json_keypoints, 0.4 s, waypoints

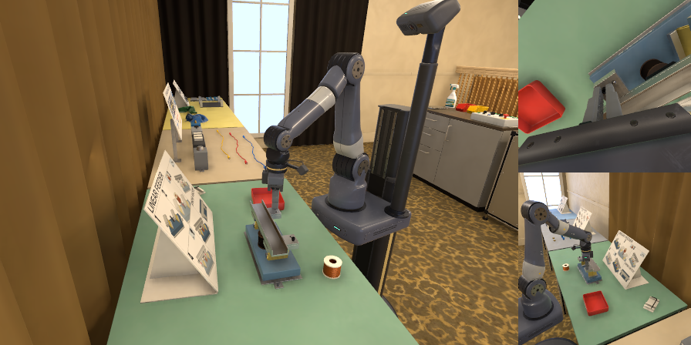R 433 49 122, 0 0 -100, 57 82 0, 8. Base. Camera 900 779 586, -45 -81 -38, -88 48 2
{"arm": {"points": [432.4, 49.5, 241.9, 424.6, 37.7, 121.9, 440.6, 60.5, 121.8]}, "base": [0.0, 0.0, 0.000]}

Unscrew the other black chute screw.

{"arm": {"points": [432.5, 48.5, 242.4, 435.6, 39.1, 122.4, 429.9, 58.3, 122.4]}, "base": [0.0, -0.2, 0.000]}
